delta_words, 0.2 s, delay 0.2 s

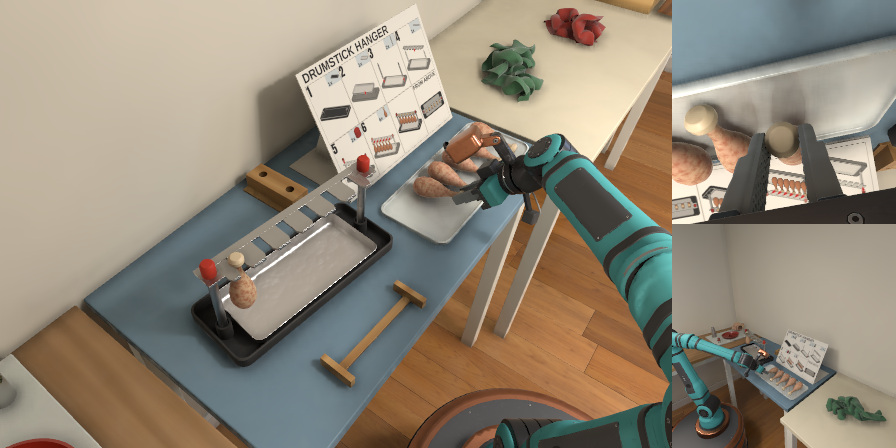R 268 783 822, -54 74 42, -61 0 -79, 24. Camera 838, 0 73 69, 100 0 0

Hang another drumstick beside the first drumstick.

R left 6 up 80 near 13 tipaway 2 tipleft 3 close 2
